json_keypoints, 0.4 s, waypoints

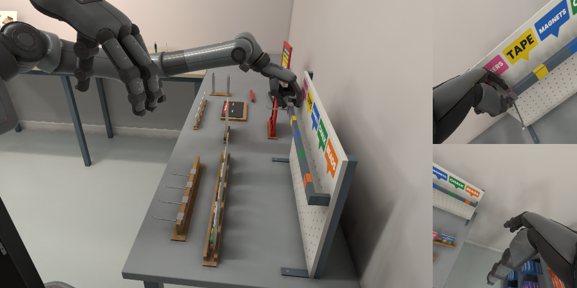R 539 22 486, 0 0 -100, 100 0 0, 96, tips 17 -13 122, 29 106 123, 6 107 125, -18 107 121. L 676 612 248, 22 2 -98, -95 -21 -22, 0, tips 25 -44 121, 27 -85 125, 6 -35 77, -12 -33 68. Base. Camera 809 -277 638, -32 78 -53, 92 39 1
{"right": {"points": [539.3, 21.5, 606.4, 481.2, 21.6, 486.4, 597.2, 21.7, 486.3], "thumb": [16.8, -12.7, 121.9], "index": [29.1, 106.0, 123.5], "middle": [5.6, 107.0, 124.6], "ring": [-18.0, 106.8, 121.1]}, "left": {"points": [649.9, 609.5, 365.5, 666.5, 610.2, 246.2, 685.6, 614.4, 250.6], "thumb": [24.6, -43.5, 121.1], "index": [27.0, -85.0, 124.8], "middle": [5.6, -34.7, 76.7], "ring": [-12.4, -33.0, 67.6]}, "base": [0.0, 0.0, 0.000]}

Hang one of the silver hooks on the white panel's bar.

{"right": {"points": [539.8, 22.5, 606.2, 481.7, 22.4, 486.2, 597.7, 22.5, 486.1]}, "left": {"points": [650.2, 610.5, 363.3, 666.7, 611.2, 244.0, 685.7, 615.4, 248.4], "thumb": [29.4, -53.0, 118.3], "index": [27.0, -85.3, 124.8], "middle": [5.6, -35.3, 76.5], "ring": [-12.9, -33.7, 68.3]}, "base": [0.1, 0.0, 0.000]}
